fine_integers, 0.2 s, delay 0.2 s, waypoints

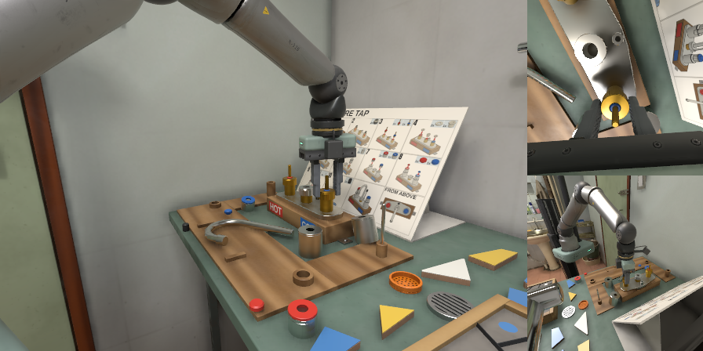R 669 -97 99, 0 0 -100, 70 -71 0, 36. Base. Camera 76 -345 285, 80 56 -23, 56 -82 -4
66932,-9721,9879,-29050,-11941,-37,3576,0,0,0

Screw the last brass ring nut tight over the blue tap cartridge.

66922,-9681,9938,-31400,-641,-35,3123,-30,-42,-1
